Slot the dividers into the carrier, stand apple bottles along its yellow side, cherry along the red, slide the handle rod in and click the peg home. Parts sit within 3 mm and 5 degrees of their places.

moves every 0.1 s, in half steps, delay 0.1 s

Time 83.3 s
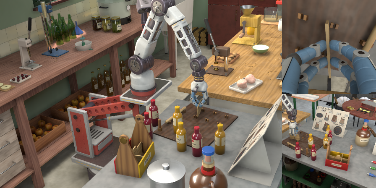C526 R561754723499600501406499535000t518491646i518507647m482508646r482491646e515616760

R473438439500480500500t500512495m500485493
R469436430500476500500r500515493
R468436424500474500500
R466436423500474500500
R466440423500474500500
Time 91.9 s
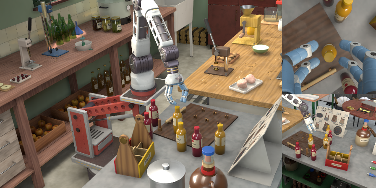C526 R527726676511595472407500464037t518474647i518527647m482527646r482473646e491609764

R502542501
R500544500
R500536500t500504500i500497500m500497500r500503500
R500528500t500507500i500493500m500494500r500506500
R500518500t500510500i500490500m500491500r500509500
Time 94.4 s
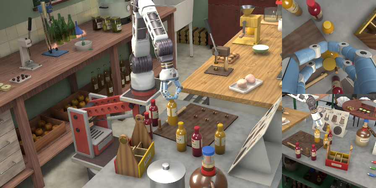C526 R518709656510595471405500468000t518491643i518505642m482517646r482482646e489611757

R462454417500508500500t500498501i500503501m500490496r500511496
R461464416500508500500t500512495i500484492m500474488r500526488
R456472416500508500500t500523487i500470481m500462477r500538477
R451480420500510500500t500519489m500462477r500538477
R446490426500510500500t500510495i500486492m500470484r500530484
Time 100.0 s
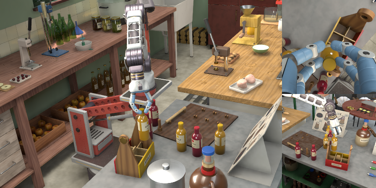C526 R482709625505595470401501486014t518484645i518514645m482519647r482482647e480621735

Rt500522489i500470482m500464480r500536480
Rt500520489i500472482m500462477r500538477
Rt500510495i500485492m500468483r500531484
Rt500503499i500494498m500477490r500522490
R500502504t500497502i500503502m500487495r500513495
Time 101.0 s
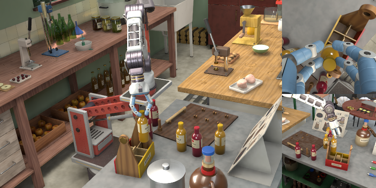C526 R481713626505595470401501486011t518485645i518513644m482518647r482482647e479621735

R500536504t500516491i500478486m500462478r500537478
R499546502t500510495i500486492m500469483r500531484
R499552502t500503498i500494498m500477490r500522490
R499554502t500497501i500504502m500487495r500513495
R500552500t500490504i500513505m500497499r500503499
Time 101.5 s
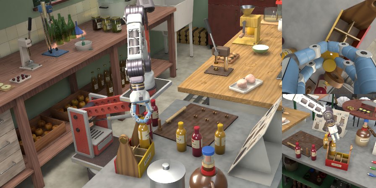C526 R481726627505595470401501486000t518492642i518504640m482517646r482483646e479624730

R501546503i500512505
R499534502t500502499i500497499m500485494r500515494
R500528500t500514494i500482491m500474488r500525488
R500516500t500510496i500487494m500480491r500520491
Rt500493502i500507503m500494497r500506497
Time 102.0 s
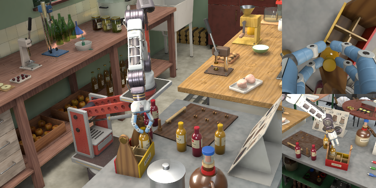C526 R481737627505595470401501486000t518492642i518504640m482517646r482483646e479627726

R499502502502500501500t500483504i500520506m500505500r500494500
Rt500483504i500521505m500508500r500492500
R501502503i500514503m500508501r500492501
Rt500497501m500505501
R500500500m500501500r500499500
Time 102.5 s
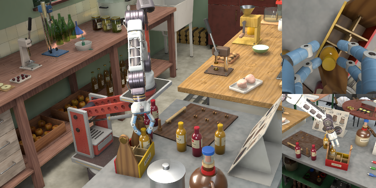C526 R481738627505595470401500486034t518474646i518525646m482525647r482475647e479627726

R500482500i500501500
R500460500t500499500i500501500m500501500r500499500
R520446497498498499500m500502500
R544444494496492498500
R569446493496488498500r500499500
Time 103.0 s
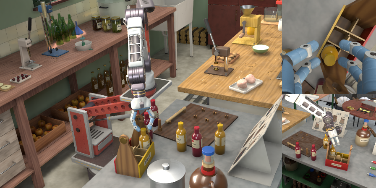C526 R484729626505595470401501484037t518474647i518526647m482526647r482474647e481624730

R586448495495488497500
R598458497495486497500
R601468501495486497500
R605484507495488497500
R605496515495488497500
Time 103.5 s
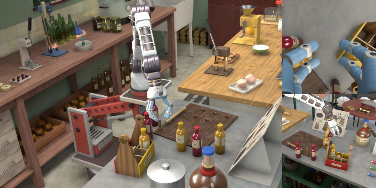C526 R509718626511593466404501472037t518474647i518526647m482527647r482473647e490622734

R605512519495488497500
R604520521495488497500
R604524521492486498500
R602524520492486498500
R603526518493488496500
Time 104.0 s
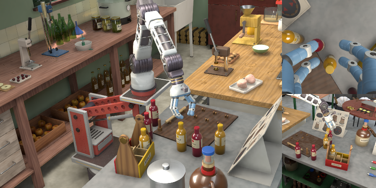C526 R537722631517591462408501461037t518474647i518526647m482527647r482473647e500623735

R603530515495490497500
R604532514496492498500
R602530513496494498500
R586526509496494498500
R564518507496494498500
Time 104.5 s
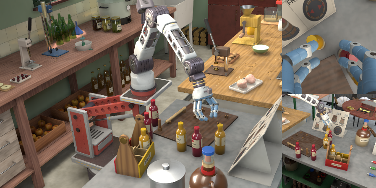C526 R563729634521589460411500455037t518474647i518526647m482527647r482473647e510627733

R537510503
hold
R500500500500500500500
hold
R500502500
R500516500
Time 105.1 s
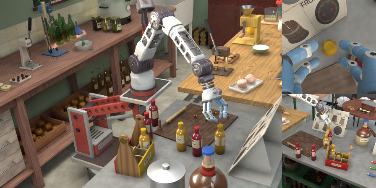C526 R572731635522589459412500452037t518474647i518526647m482527647r482473647e515630732

R498534499
R498544499
R500544500t500501500i500499500m500499500r500501500
R500536500t500504500i500495500m500495500r500505500
R500526500t500508500i500492500m500492500r500508500
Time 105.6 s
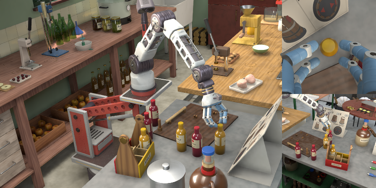C526 R572741635522589459412500452036t518474647i518526647m482526647r482474647e517633729

R500516500t500510500i500489500m500490500r500510500
Rt500503499i500497499m500497499r500503499
Rt500509497i500486495m500487495r500513495
Rt500519491i500473486m500474487r500526487
Rt500527486i500463479m500466480r500534480
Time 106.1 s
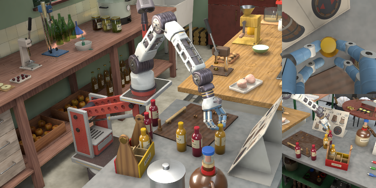C526 R572744635522589459412500452019t518482646i518517646m482512644r482488644e517634728

Rm500476486r500523486
Rt500527486i500463479m500476486r500523486
R498498499t500527487
hold
hold
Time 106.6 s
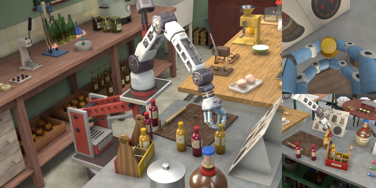C526 R572744635522589459412500452017t519483645i518516646m482504641r482495641e517634728

hold
R499490502
R498480499
R498466495
R497456489
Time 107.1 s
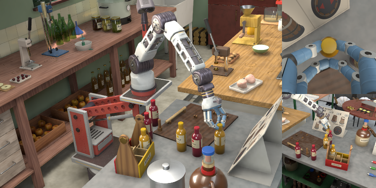C526 R571742635522589460412500452017t518484646i518517646m482504641r482495641e517633729

R490440481498502499500
R485428472500504500500
R477422463500504500500
R470424455500506500500
R459424449498508499500
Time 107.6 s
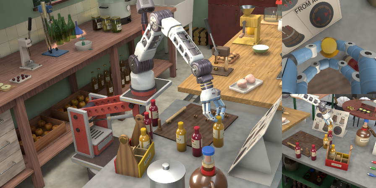C526 R567726627521589460411500455017t518484646i518517646m482504641r482495641e512631729

R452428450500508500500
R441436453500508500500
R430444457500510500500
R420454463500512500500
R412466470500512500500
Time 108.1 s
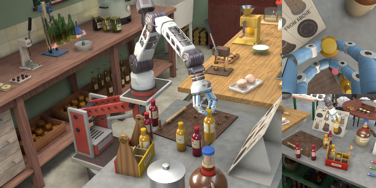C526 R552709614517589459407500462017t518484646i518517646m482504641r482495641e505631726

R406478478500512500500
R402486485497512501500
R401492491497512501500
R399498494500512500500
R398504496500512500500
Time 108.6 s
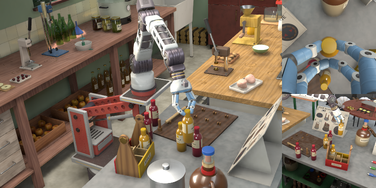C526 R526706609512589457404500473017t518484646i518517646m482504641r482495641e495628726

R397504498499512502500
R399504499499512502500
R399506499500514500500
R398506501498514499500
R399504499497514501500
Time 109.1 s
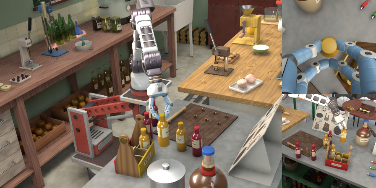C526 R498709608507590456401500484017t518484646i518517646m482504641r482495641e485626727

R406504498497514501500
R417504499500514500500
R430502500500512500500
R446500499497508501500
R464498499497506501500
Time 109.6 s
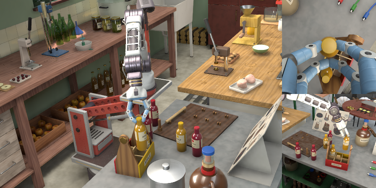C526 R475711608502589455400500496017t518484646i518517646m482504641r482495641e477626727

R478496500
R491496500
R497496501500502500500
hold
Ri500462477r500524486
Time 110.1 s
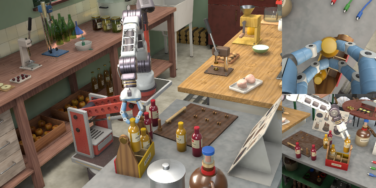C526 R471711608500589455400500499017t518484646i518517646m482504641r482495641e476627727

R499498502497500501500
R500506500
R498514499
R496522498499500502500
R494526499
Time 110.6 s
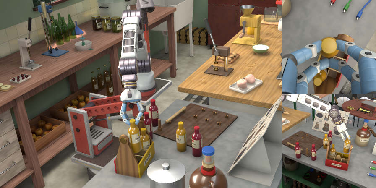C526 R471714607500589454400499499017t518484646i518517646m482505641r482495641e476627726

R496530500499500502500
R496534500
R498540499
R498550499
R499554502
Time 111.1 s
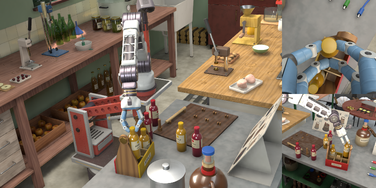C526 R470725607499589454400498499017t518484646i518517646m482505641r482495641e476630722

R499552502
R501550503
R500544500
R500534500
R499530502502500501500t500520491i500470485m500482490r500518490
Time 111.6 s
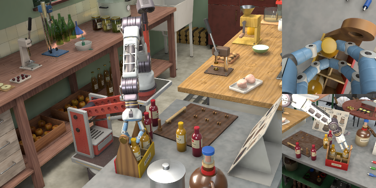C526 R470739607499589454400498499017t518484646i518517646m482505641r482495641e475635717

R500518500t500507497i500489496m500493497r500507497
R500506500t500499500i500500501m500499500r500500501
Ri500501500m500500499r500499500
R501506503500500500500m500500499
Rt500499500i500500499m500500499r500500499
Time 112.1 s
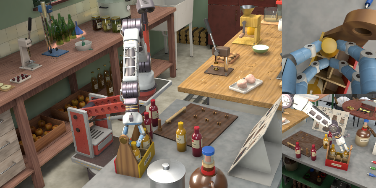C526 R470742607499589455400498499021t518482646i518519647m482507642r482493643e476635716

Rt500497500i500502500m500502500r500498500
Rt500493500i500506500m500510502r500490502
Rt500493500i500507500m500513503r500487503
Rt500497500i500504500m500513503r500488503
R500496500i500501500m500509502r500492502
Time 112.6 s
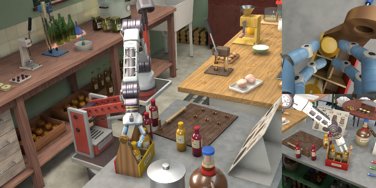C526 R470743607499589455400498499034t518475646i518525646m482517644r482483644e476636716

R500476500t500501501m500505502r500495502
R504454502t500498500i500501500m500505501r500495501
R519442512500496500500t500498500m500504501
R538440522500494500500t500498500r500497500
R557442534501492498500
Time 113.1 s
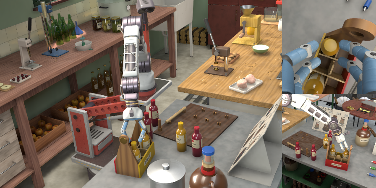C526 R472733609500589455400498497037t518474646i518526646m482526646r482474647e477630722

R573448543501490498500
R583460548500490500500
R589476549500490500500
R592490548501490498500
R592502548501492498500
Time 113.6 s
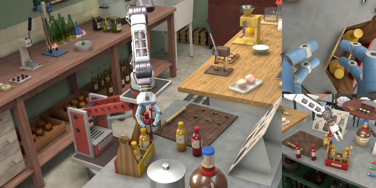C526 R493722621504589455401498488037t518473646i518527646m482526647r482473647e485622734

R592510548501494498500
R592516548501492498500
R592518548499490497500
R589520546498488499500
R573516538500490500500
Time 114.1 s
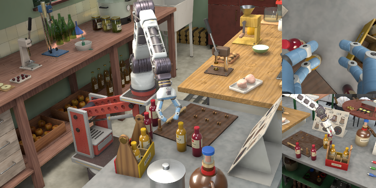C526 R519726634508589455402499481037t518473646i518527646m482526647r482473647e494619741

R551510527501494498500
R527506514
R509502505
hold
hold
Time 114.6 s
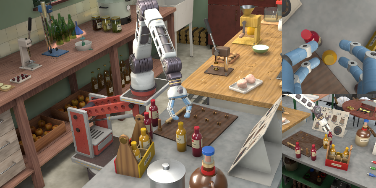C526 R528727639511589455403500477037t518473646i518527646m482526647r482473647e496619742

R500520500
R499538502
R502546501
R500542500t500501500i500499500m500498500r500502500
R500536500t500505500i500495500m500495500r500505500
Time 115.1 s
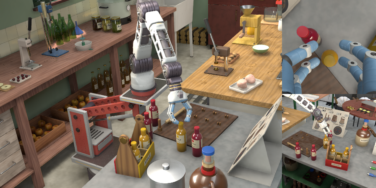C526 R528736639511589455403500477037t518473646i518526646m482526647r482473647e498621738

R499524502t500508500i500492500m500492500r500508500
R500514500t500510500i500490500m500490500r500510500
Rt500502500i500499500m500498500r500502500
Rt500506497i500490496m500489496r500510496
Rt500514493i500478490m500476489r500523489
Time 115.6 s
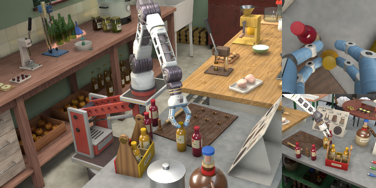C526 R528740639511589455403500477018t518483646i518517646m482519647r482482646e498622736

Rt500523489i500467482m500464480r500535481
Rt500518491i500474485m500463479r500536480
Rt500511495i500485492m500468483r500532484
Rt500503498i500494497m500476489r500523490
Rt500497501i500504502m500486495r500513495
Rt500490503i500513505m500496499r500504499
Rt500490503i500514505m500497499r500502499
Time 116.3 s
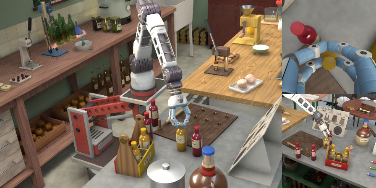C526 R528740639511589455403500477000t518490643i518505641m482517646r482483646e498622736

Rt500498501i500502501m500489496r500510497
Rt500513494i500482491m500474488r500525488
R500496500t500523488i500469481m500463478r500537479
R500490500t500518490i500476485
R500478500t500508496i500488494m500470484r500530485
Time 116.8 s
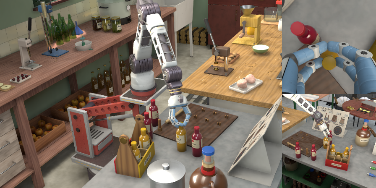C526 R528740639511589455403500477000t518492641i518503639m482517646r482483645e498622736

R497464496t500502499i500497499m500478490r500521490
R491452491500504500500t500495502i500506503m500488495r500512496
R485440485502508501500t500488504i500515506m500498499r500502500
R477430479502512501500t500490504r500502499
R468426470502516501500t500502499i500499499m500486494r500514494
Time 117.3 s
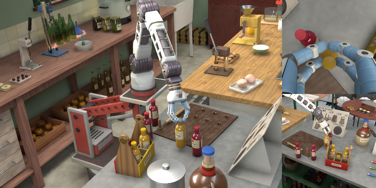C526 R526729636509589455402500481012t518484644i518512644m482518646r482481647e496619740

R461424462503518499500t500517493i500478489m500471486r500529486
R454424453503520499500t500523488i500469481m500463478r500537478
R446430447502522501500t500516492i500478487m500464479r500536479
R440440446502524501500t500508496i500489494m500470484r500530484
R433448447500524500500t500501499i500498499m500479490r500521490
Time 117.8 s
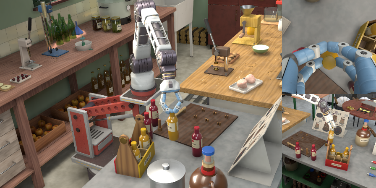C526 R513710624500590456400500499000t518493641i518503639m482516646r482483646e492620738

R429458449500524500500t500494502i500507503m500488495r500512495
R423470457499524502500t500488504i500515506m500498499r500502499
R417484468499524502500t500492503i500511505m500494498r500506498
R416496479497524501500t500507497i500491496m500479491r500521491
R418506489499522502500t500521490i500473484m500466481r500535481
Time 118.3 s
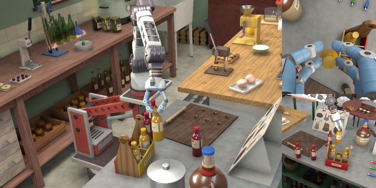C526 R492703613490589456402500522016t518483644i518514644m482518646r482482646e487623731

R428512499500520500500t500521489i500472483m500463478r500537478
R441512505498516499500t500511494i500484491m500466480r500535480
R456510506497512501500t500504498i500493497m500474487r500526487
R472506506t500497501i500503502m500483493r500517493
R486504506500504500500t500491504i500512505m500493498r500507498
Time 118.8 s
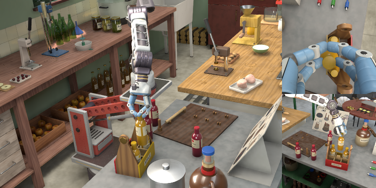C526 R477707612484589457407500536000t518492641i518503639m482517646r482483646e483624731

R494498503500502500500t500489504i500516506m500498499r500502499
Rt500499501i500502501m500486495r500514495
Rt500514494i500481491m500471486r500528486
R502496501t500523489i500469482m500463478r500537478
Rt500517491i500477486
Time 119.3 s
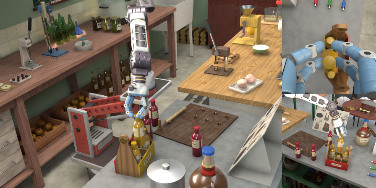C526 R475708613483588457407500537000t518492641i518504640m482517646r482483646e482624731

Rt500507496i500490494m500471484r500530484
Rt500500499i500499500m500480491r500521491
Rt500494503i500508504m500489496r500511496
Rt500488504i500516506m500498499r500502499
Rt500492503i500511504m500494498r500506498
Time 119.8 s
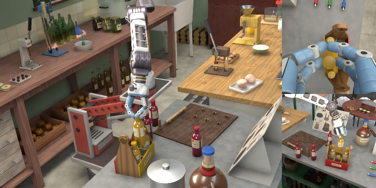C526 R475708613483588457407500537000t518490642i518505640m482517646r482482646e482624731

Rt500507496i500491495m500479490r500522490
Rt500521490i500472485m500465481r500535481
Rt500521489i500472483m500463478r500537478
Rt500512494i500483490m500464479r500536479
Rt500506497i500491495m500471485r500529485
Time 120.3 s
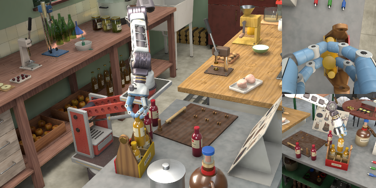C526 R475708613483588457407500537000t518492640i518503639m482517646r482483646e482624731

Rt500499500i500500501m500480491r500520491
Rt500493503i500509504m500490496r500510496
Rt500488504i500516506m500498499r500502499
Rt500495502i500508503m500491497r500509497
Rt500510496i500487494m500476489r500524489
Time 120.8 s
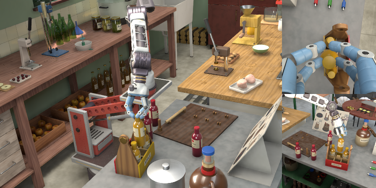C526 R475708613483588457407500537014t518483644i518513644m482518646r482481646e482624731

Rt500523489i500470483m500463479r500537479
Rm500463478r500537478
Rt500510495i500486492m500467482r500533482
Rt500503499i500495498m500476489r500524489
Rt500496502i500504503m500485494r500515494
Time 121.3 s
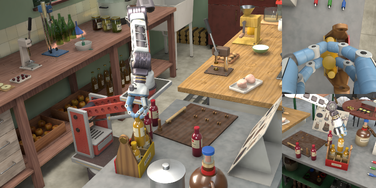C526 R475708613483588457407500537000t518492641i518503639m482517646r482483646e482624731

Rt500490503i500514505m500495498r500505498
Rt500489504i500515506m500498499r500502499
Rt500502499i500498499m500483493r500517493
Rt500517492i500477488m500469484r500531484
Rt500523488i500470481m500463478r500537478
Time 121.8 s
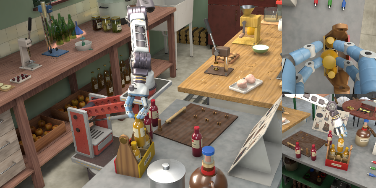C526 R475708613483588457407500537008t518486643i518510643m482517646r482482646e482624731

Rt500514493i500480488
Rt500506497i500491495m500471485r500529485
Rt500500501i500500501m500480491r500520491
Rt500493503i500509504m500490496r500510496
Rt500488504i500516506m500498499r500502499
Rt500495502i500507503m500491497r500509497
